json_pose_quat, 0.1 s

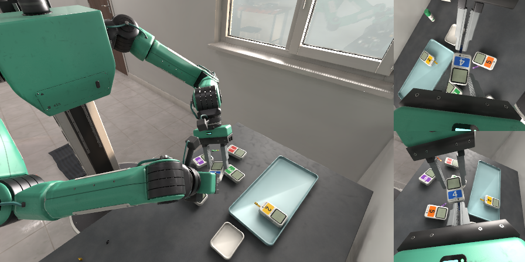R 674 127 117, -3 70 -72, 86 39 34, 5. L 638 195 109, 47 -24 -85, -85 -39 -35, 44. Camera 902 -141 589, -57 53 -63, 70 72 -2
{"right": {"position": [0.674, 0.127, 0.117], "rotation": [0.195, -0.451, -0.810, -0.320], "gripper": 0.005}, "left": {"position": [0.638, 0.195, 0.109], "rotation": [0.035, -0.789, 0.550, -0.271], "gripper": 0.044}}

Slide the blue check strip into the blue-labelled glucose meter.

{"right": {"position": [0.673, 0.130, 0.118], "rotation": [0.200, -0.447, -0.810, -0.322], "gripper": 0.020}, "left": {"position": [0.639, 0.193, 0.110], "rotation": [0.033, -0.788, 0.551, -0.273], "gripper": 0.030}}
